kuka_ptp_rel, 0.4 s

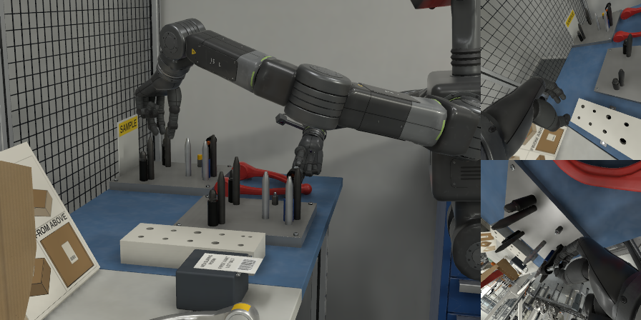R joints 52 71 -58 114 -58 53 -74, 403 -154 127, -2 100 3, 17 4 -98, 3, tips 15 38 124, 24 56 125, 6 55 125, -11 43 56, -22 42 51. L joints 111 37 -89 62 107 -70 -15, 633 217 283, 0 0 -100, -76 65 0, 32, tips 15 -23 124, 24 -70 126, 6 -71 125, -10 -40 66, -21 -39 59. Torso joints 254. Base. Camera 157 1599 562, 21 -95 -23, -98 -22 0

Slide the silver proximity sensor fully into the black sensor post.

R: PTP_REL {A1 1.37, A2 -3.32, A3 -1.26, A4 1.72, A5 -4.77, A6 -1.84, A7 5.73}
R: GRIP(0.0)
R: SET_ring({ring_x 0.2, ring_y -0.2, ring_z 1.4})
L: PTP_REL {A1 0.02, A2 0.03, A3 0.00, A4 0.08, A5 -0.02, A6 0.00, A7 0.05}
L: GRIP(31.5)
